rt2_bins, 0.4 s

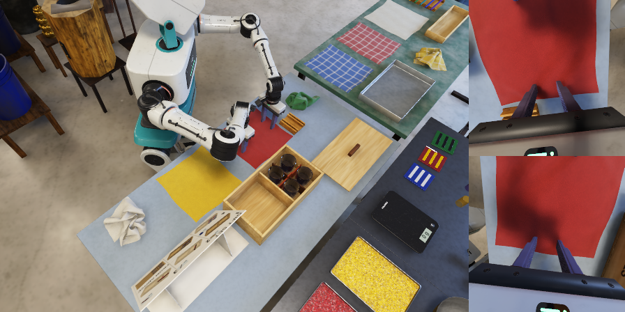R 360 -121 13, 0 0 -100, 76 -65 0, 51. L 491 35 13, 0 0 -100, -76 65 0, 51. Base. Camera 374 -951 1211, -2 54 -84, 100 9 4

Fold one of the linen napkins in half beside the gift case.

0 129 128 129 128 128 128 170 128 128 128 128 128 128 171 128 128 128
